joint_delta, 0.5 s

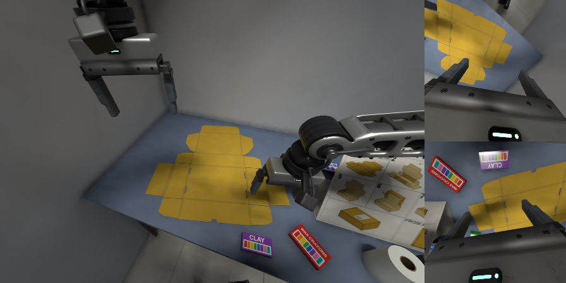R joints 101 62 -114 139 -97 72 -96, 292 -193 167, 1 9 -100, 14 99 9, 110. L joints 122 35 -95 103 -62 97 -111, 387 117 388, 0 0 -100, 0 100 0, 110. Torso joints 467. Base. Head -4 44. Camera 122 -6 543, 71 -5 -70, -7 -100 0

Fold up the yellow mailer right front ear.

R448507471498423469523473 L448474483515450448507495 B500500500 E500501
